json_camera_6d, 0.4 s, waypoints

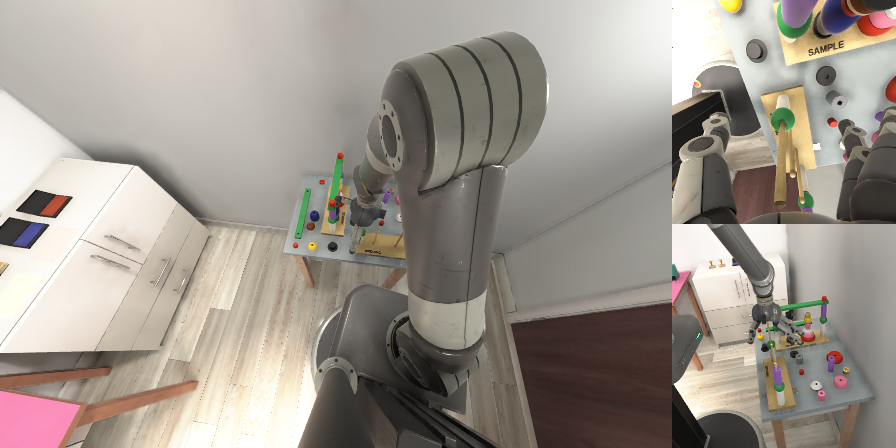R 95 16 828, 1 49 87, 40 -80 44, 152, tips 0 -88 178, 30 124 157, 0 88 179, -30 125 157. Camera 870, 0 -48 -88
{"arm": {"position": [0.095, 0.016, 0.828], "rotation": [-0.914, -0.349, 0.205, 0.405, -0.801, 0.442], "gripper": 0.152, "thumb": [0.000, -0.088, 0.178], "index": [0.030, 0.124, 0.157], "middle": [0.000, 0.088, 0.179], "ring": [-0.030, 0.125, 0.157]}}

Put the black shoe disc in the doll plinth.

{"arm": {"position": [0.095, 0.013, 0.822], "rotation": [-0.915, -0.355, 0.194, 0.404, -0.803, 0.438], "gripper": 0.143, "thumb": [0.000, -0.080, 0.176], "index": [0.030, 0.124, 0.157], "middle": [0.000, 0.078, 0.178], "ring": [-0.030, 0.125, 0.156]}}
